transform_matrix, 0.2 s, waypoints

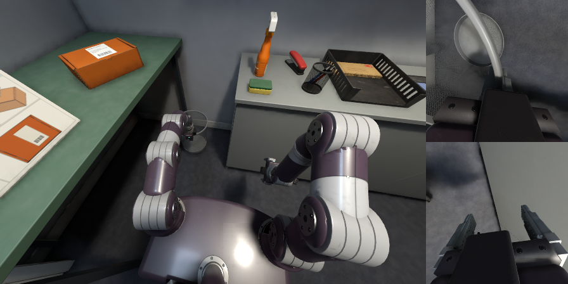R 374 -191 427, 51 0 -86, 86 -1 51, 94. L 602 300 271, 16 3 -99, -96 -24 -16, 11. Base. Head 12 54. Camera 14 15 1112, 57 12 -81, 20 -98 0
right matrix: 0.005 0.858 0.513 0.374 1.000 -0.009 0.005 -0.191 0.009 0.513 -0.858 0.427; gripper: 0.094
left matrix: 0.244 -0.957 0.158 0.602 -0.970 -0.242 0.034 0.300 0.005 -0.161 -0.987 0.271; gripper: 0.011
base: 0.000 0.000 0.000
head: 0.202 0.949

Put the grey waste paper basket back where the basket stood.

right matrix: 0.005 0.858 0.513 0.373 1.000 -0.009 0.006 -0.191 0.010 0.513 -0.858 0.427
left matrix: 0.244 -0.953 0.176 0.604 -0.970 -0.241 0.039 0.300 0.005 -0.181 -0.984 0.273; gripper: 0.000
base: 0.000 0.000 -0.001
head: 0.194 0.945
